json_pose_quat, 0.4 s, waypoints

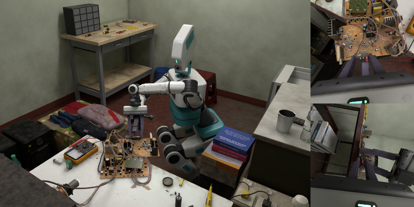R 463 402 22, 24 97 0, 1 -1 100, 20. L 458 429 23, 5 42 -91, 99 -12 0, 53. Camera 597 1612 866, -18 -86 -47, -98 20 1
{"right": {"position": [0.463, 0.402, 0.022], "rotation": [0.085, 0.089, 0.700, 0.703], "gripper": 0.020}, "left": {"position": [0.458, 0.429, 0.023], "rotation": [0.143, -0.730, -0.649, -0.162], "gripper": 0.053}}

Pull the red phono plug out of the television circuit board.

{"right": {"position": [0.464, 0.402, 0.022], "rotation": [0.085, 0.090, 0.700, 0.703], "gripper": 0.000}, "left": {"rotation": [0.143, -0.731, -0.648, -0.162], "gripper": 0.043}}
